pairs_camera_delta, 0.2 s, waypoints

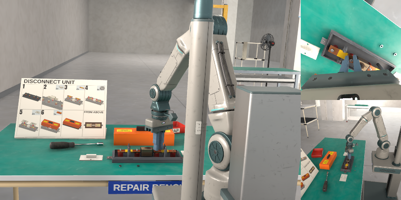R 32 191 1362, -4 98 18, -77 9 -63, 13. Base. Camera 1339, 4 -98 -18

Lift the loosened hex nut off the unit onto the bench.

position x=-1 y=+0 z=+0 rotation rx=-0.2 ry=+4.4 rz=+0.8 grip=-13 | base forward=+0 left=+0 turn_left=+0.0
